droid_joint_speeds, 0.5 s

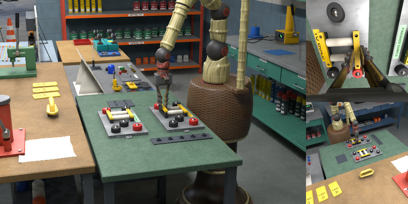R joints -20 -1 42 111 0 29 113, 415 139 67, -1 0 -100, 100 -6 -1, 17. Torso joints 248. Base. Camera 1176 2330 832, -29 -91 -31, -95 31 0

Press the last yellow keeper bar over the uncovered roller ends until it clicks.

[0.00, 0.04, 0.03, -0.01, 0.00, -0.05, 0.00, 0.93, 0.000, 0.000, 0.000, 0.000]
